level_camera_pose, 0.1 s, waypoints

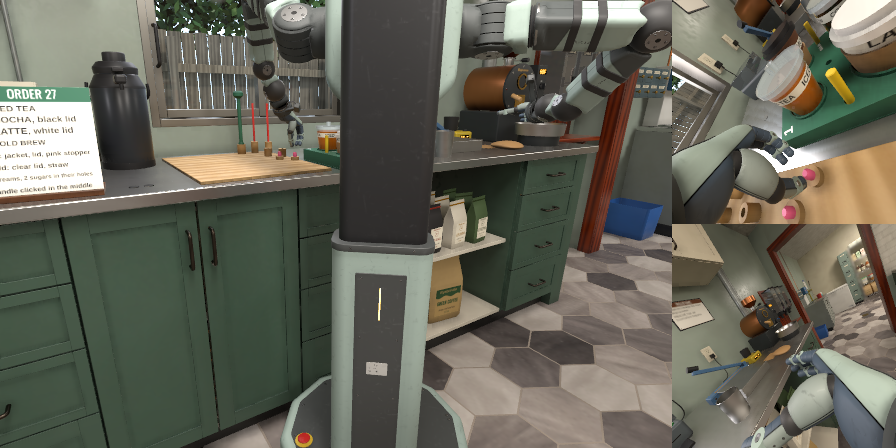R 540 39 1262, -53 18 83, 84 0 54, 81, tips 13 -16 101, 18 94 102, 3 95 103, -11 95 99. L -143 151 1408, 0 100 1, -44 0 -90, 26, tips 13 -20 105, 20 -59 105, 5 -59 105, -8 -33 55. Base. Camera 1131, 0 30 95, 100 -1 0
R635510565447518583584500554081t500500500i500500500m500500500r500500500 L464538602500600501456500410026t500500500i500500500m500500500r500500500 B500500500

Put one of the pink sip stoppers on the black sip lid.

R635510565447518583584500554080i500501499 L464544602500600500456500410026m500501500
